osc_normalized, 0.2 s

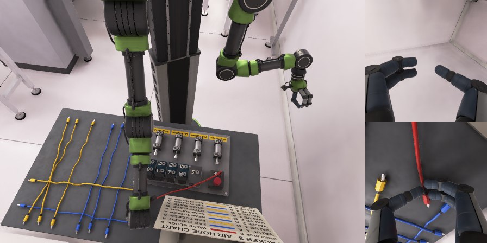R 486 -408 9, 0 0 -100, 100 8 0, 3, tips 0 -13 129, 12 5 131, -12 10 130. L 385 479 244, 87 -17 -47, -44 21 -88, 31, tips 0 24 129, 12 -24 130, -12 -24 130. Base. Camera 686 -305 1073, -46 21 -86, 38 92 2

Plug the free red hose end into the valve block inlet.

[0.003, -0.003, -0.011, -0.001, -0.004, 0.000, 0.83, 0.000, -0.037, 0.009, 0.000, 0.067, 0.003, 0.000, 0.038, 0.006, 0.000, 0.000, 0.000, 0.000, 0.000, 0.000, 0.51, 0.000, 0.000, 0.000, 0.000, 0.000, 0.000, 0.000, 0.000, 0.000, 0.000, 0.000, 0.000]
